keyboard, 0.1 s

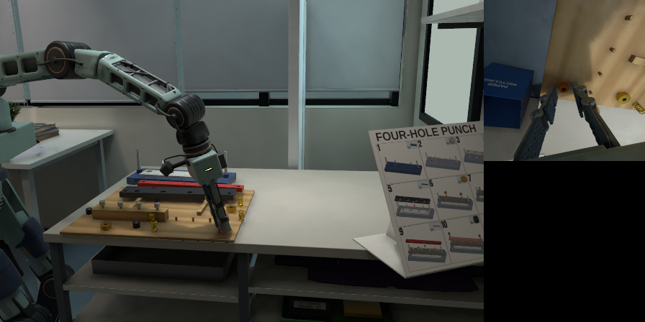R -58 402 990, 24 96 10, -35 -1 94, 31. Base. Camera 439, -1 25 97, 100 2 0

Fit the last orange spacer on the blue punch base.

> s1
